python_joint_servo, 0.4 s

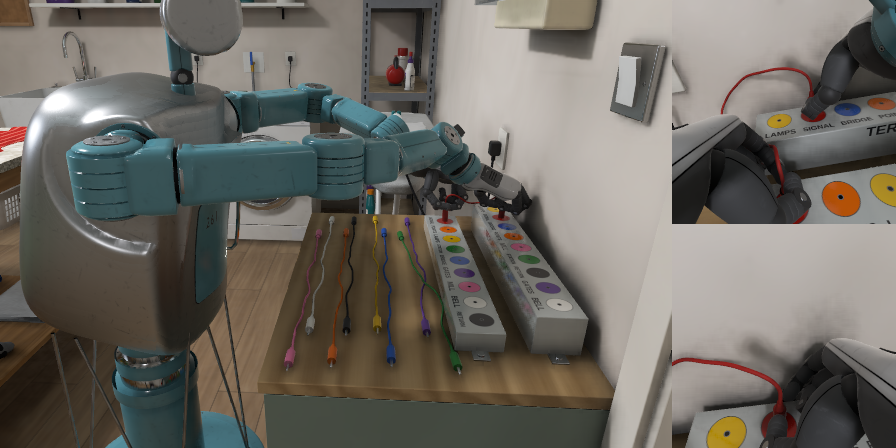R joints 103 -18 -94 38 -130 55 -68, 724 153 79, 28 53 -80, 87 -49 -1, 9, tips 17 30 107, 18 64 108, 6 43 74. L joints 105 59 -99 109 54 -43 93, 620 200 50, 14 -51 -85, -97 -25 -1, 0, tips 27 -42 105, 19 -53 106, 6 -45 63. Torso joints 175. Base. Camera 445 -842 436, -7 93 -37, 100 7 0
right.servo_j([1.801, -0.308, -1.640, 0.657, -2.265, 0.962, -1.187])
right.gripper.move(0.009)
right.move_thumb(0.017, 0.030, 0.107)
right.move_index(0.018, 0.064, 0.108)
right.move_middle(0.006, 0.043, 0.074)
left.servo_j([1.827, 1.021, -1.721, 1.907, 0.943, -0.755, 1.616])
left.gripper.move(0.000)
left.move_thumb(0.027, -0.042, 0.105)
left.move_index(0.019, -0.053, 0.106)
left.move_middle(0.006, -0.045, 0.063)
torso.move(0.175)
base.move(0.000, 0.000, 0.000)

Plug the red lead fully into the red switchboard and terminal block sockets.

right.servo_j([1.805, -0.296, -1.640, 0.676, -2.265, 0.968, -1.182])
right.gripper.move(0.010)
right.move_index(0.017, 0.065, 0.108)
right.move_middle(0.006, 0.044, 0.074)
left.servo_j([1.835, 1.025, -1.731, 1.913, 0.953, -0.758, 1.617])
left.gripper.move(0.014)
left.move_thumb(0.017, -0.024, 0.109)
left.move_index(0.017, -0.067, 0.108)
left.move_middle(0.006, -0.043, 0.070)
